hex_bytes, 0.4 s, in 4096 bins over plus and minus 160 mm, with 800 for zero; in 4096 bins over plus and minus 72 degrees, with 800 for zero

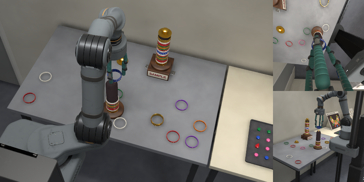R -59 1125 904, 0 100 1, 65 1 -76, 59. Base. Camera 1388, 2 81 59, 100 -3 0

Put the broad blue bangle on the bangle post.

79C7EC874800800800935800800800
